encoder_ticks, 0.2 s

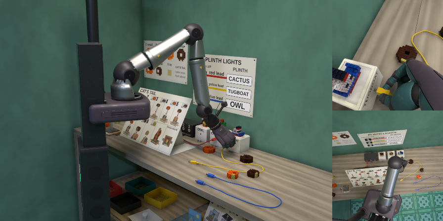R joints -3 61 -10 111 -4 -29 88, 559 -32 47, 43 50 -75, 40 -85 -33, 0, tips 15 35 124, 16 56 125, 6 45 63, -10 43 56, -22 42 51. Torso joints 793. Base. Camera -212 -1426 602, 29 93 -24, 95 -30 0
2017,2747,1933,3314,2003,1723,3046,0,15,35,124,16,56,125,6,45,63,-10,43,56,-22,42,51,793,0,0,2048

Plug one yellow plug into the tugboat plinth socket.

1985,2744,1922,3308,2048,1748,3049,0,21,73,104,25,18,101,6,45,63,-10,43,56,-22,42,51,793,0,0,2048
